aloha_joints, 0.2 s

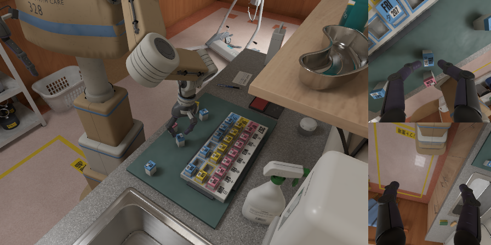R joints 116 -6 -89 100 -84 25 108, 283 -12 1274, 0 0 -100, 0 100 0, 126, tips 0 -74 146, 0 74 147. L joints 76 27 136 126 72 -30 -110, 109 438 991, 10 -10 -99, 70 -70 14, 33, tips 0 25 146, 0 -25 146. Torso joints 742. Base. Camera 671 660 1640, -67 -25 -70, -35 94 1
[1.326, 0.476, 2.381, 2.194, 1.254, -0.530, -1.922, 0.27, 0.000, 0.025, 0.146, 0.000, -0.025, 0.146, 2.027, -0.105, -1.550, 1.743, -1.458, 0.440, 1.877, 1.00, 0.000, -0.074, 0.146, 0.000, 0.074, 0.147, 0.742, 0.000, 0.000, 0.000]

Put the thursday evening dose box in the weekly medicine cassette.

[1.325, 0.477, 2.383, 2.197, 1.255, -0.531, -1.925, 0.27, 0.000, 0.025, 0.146, 0.000, -0.024, 0.146, 2.027, -0.104, -1.550, 1.745, -1.459, 0.440, 1.878, 1.00, 0.000, -0.074, 0.146, 0.000, 0.074, 0.147, 0.742, 0.000, 0.000, 0.000]
